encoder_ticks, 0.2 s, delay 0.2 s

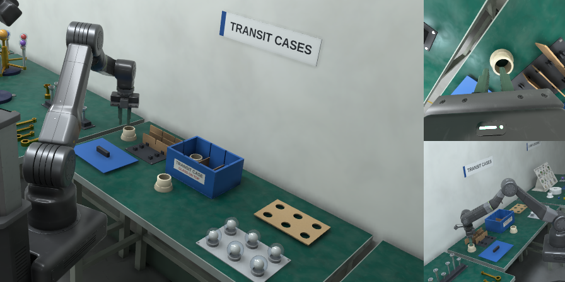R joints -19 56 58 0 66 -8, 686 143 875, 0 0 -100, 45 -89 0, 22. Torso joints 428. Base. Camera -908 -827 1729, 84 31 -44, 39 -91 11
1836,2684,2707,2047,2799,1957,22,428,0,0,2048

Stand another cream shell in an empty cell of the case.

1835,2711,2719,2047,2761,1958,22,428,0,0,2048
